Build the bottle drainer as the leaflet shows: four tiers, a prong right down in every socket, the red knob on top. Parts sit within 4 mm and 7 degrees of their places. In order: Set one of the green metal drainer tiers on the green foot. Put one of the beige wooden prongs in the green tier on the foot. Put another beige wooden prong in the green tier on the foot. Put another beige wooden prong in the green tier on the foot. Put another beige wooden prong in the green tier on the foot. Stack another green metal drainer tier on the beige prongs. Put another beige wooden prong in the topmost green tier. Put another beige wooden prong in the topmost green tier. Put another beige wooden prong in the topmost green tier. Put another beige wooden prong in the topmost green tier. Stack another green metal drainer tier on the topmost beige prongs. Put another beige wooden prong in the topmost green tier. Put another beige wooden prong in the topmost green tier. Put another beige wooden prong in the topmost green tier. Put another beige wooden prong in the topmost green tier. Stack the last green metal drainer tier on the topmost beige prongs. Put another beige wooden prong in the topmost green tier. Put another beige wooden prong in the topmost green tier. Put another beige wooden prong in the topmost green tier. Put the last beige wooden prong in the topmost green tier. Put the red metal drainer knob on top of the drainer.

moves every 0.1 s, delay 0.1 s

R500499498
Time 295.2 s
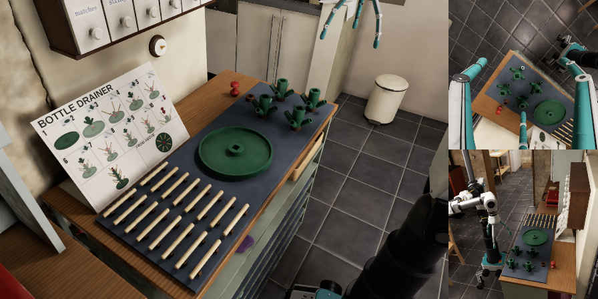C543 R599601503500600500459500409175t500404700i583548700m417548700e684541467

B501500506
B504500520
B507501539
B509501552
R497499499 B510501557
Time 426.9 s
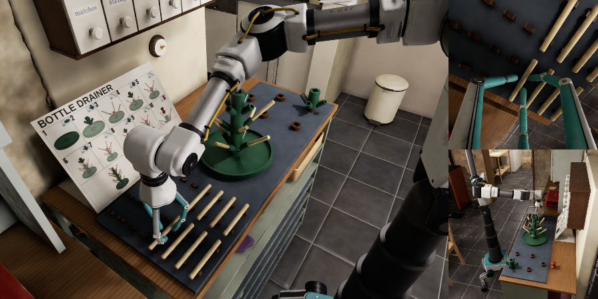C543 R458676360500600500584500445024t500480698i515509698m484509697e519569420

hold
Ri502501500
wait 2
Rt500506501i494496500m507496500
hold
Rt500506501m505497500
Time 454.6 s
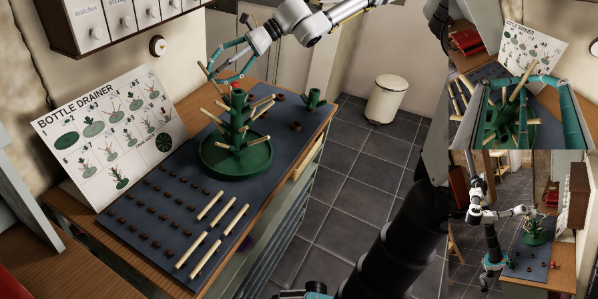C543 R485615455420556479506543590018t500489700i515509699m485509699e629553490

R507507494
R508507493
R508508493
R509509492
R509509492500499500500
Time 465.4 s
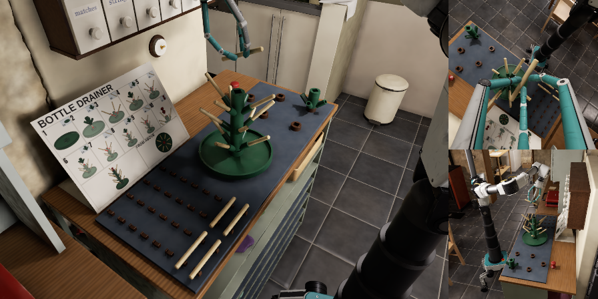C543 R506585430543590494465510407018t500489699i516510700m485510700e559521473

R517538534501459490500e493484489
R517538532502459490500e493489491
R518535530504458490500e495498496
R517531528505458490500e497507501
R517527527506457491500e501511505
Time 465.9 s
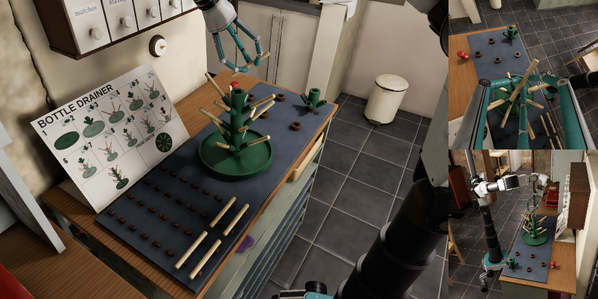C543 R513600447550583524524513404018t500489699i516510700m485510700e556516469

R517523525506457492500e505512508
R516520522507457492500e508511510
R515518518508459493500e509510510
R512516513507464494500e508509509
R508514508506470496500
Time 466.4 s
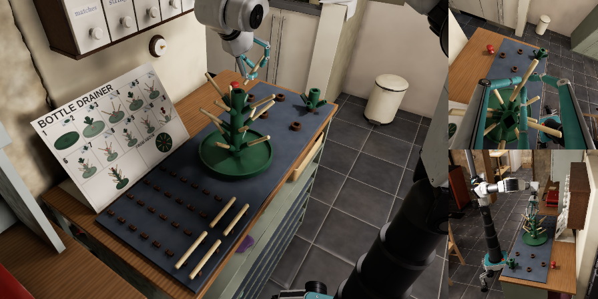C543 R518609459534573558576515437018t500489699i516510700m485510700e557520471

R505512502505478498500
R501510498503486499500
R500508496502492500500
R499504496
hold
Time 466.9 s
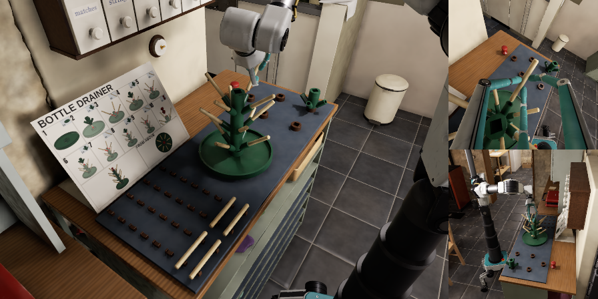C543 R518614461520569569590515459018t500489699i516510700m485510700e558522472

hold
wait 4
R500500498499500500500
R500501497497500501500
R499503496
R498504495
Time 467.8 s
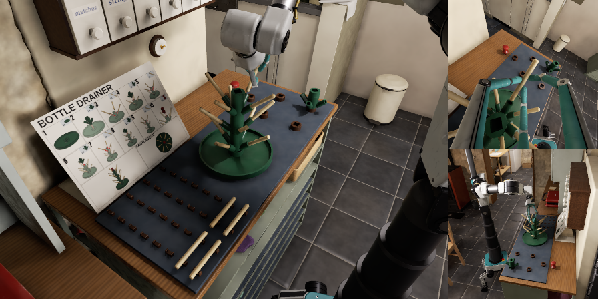C543 R518615461519570569590515460018t500489699i516510700m485510700e558523472

R497506493
R496507491
R496508490
R496508490
R497508490
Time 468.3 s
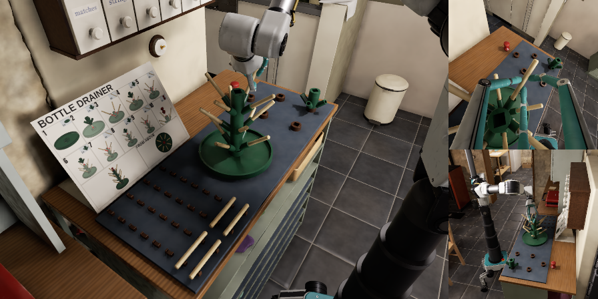C543 R516618459519571568590515459018t500489699i516510700m485510700e555524471

R496507491
R497506492500501500500
R498505494
R499503495
R499502496
